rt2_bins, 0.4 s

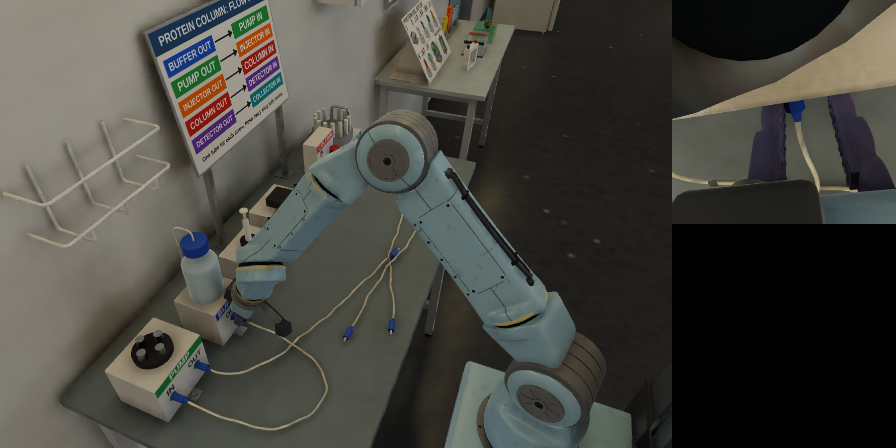R 627 4 56, 37 1 -93, 1 -100 0, 27. Base. Camera 192 491 821, 31 -70 -64, -92 -39 -2

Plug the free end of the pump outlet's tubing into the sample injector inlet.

0 108 129 149 127 130 124 160 128 128 128
